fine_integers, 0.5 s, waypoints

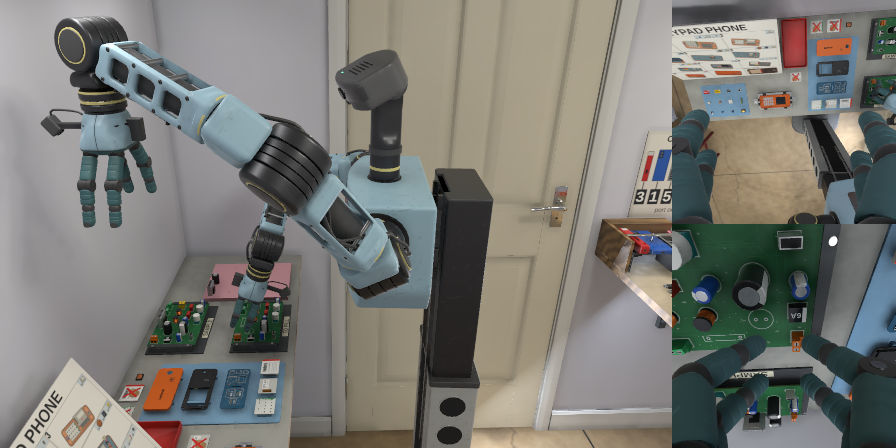R 396 -90 58, 35 5 -94, -5 100 3, 27, tips 18 -21 131, 19 22 131, -19 22 131, -19 -21 131. L 455 297 534, 0 0 -100, 0 -100 0, 112, tips 19 66 131, 19 -66 131, -19 -66 131, -19 66 131. Base. Camera 103 998 813, 4 -91 -41, -100 -5 0
39555,-8958,5769,-685,27865,572,2670,1821,-2139,13094,1857,2152,13096,-1857,2162,13089,-1857,-2112,13091,45454,29730,53369,31382,3,-21,11170,1857,6610,13104,1857,-6611,13102,-1857,-6611,13103,-1857,6613,13101,0,0,0

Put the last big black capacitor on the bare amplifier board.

49086,-25930,7057,4706,28434,-430,2748,1817,-2147,13090,1857,2167,13048,-1857,2099,13099,-1857,-2115,13083,45435,29629,53397,31389,4,0,11170,1857,6610,13104,1857,-6611,13102,-1857,-6611,13102,-1857,6613,13101,-8,6,1
